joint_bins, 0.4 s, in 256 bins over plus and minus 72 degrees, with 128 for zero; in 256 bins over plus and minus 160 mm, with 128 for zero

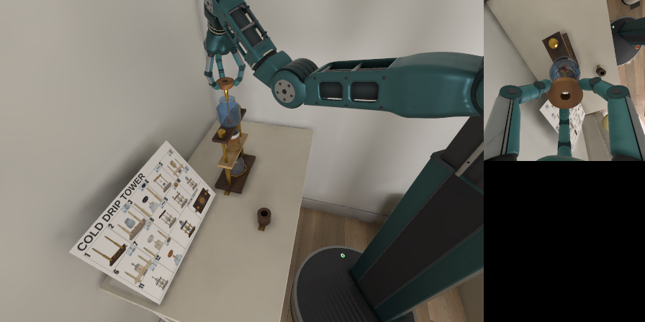R joints 58 67 66 -19 -97 -157, 369 -531 1155, 0 0 -100, -1 100 0, 52, tips 0 -32 152, 31 18 152, -30 17 152. Torso joints 698. Base. Camera 495 161 1474, -16 -70 -70, -96 28 -7

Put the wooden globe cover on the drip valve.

128 127 128 128 129 129 64 128 128 128 128 129 129 128 128 128 128 128 128 128
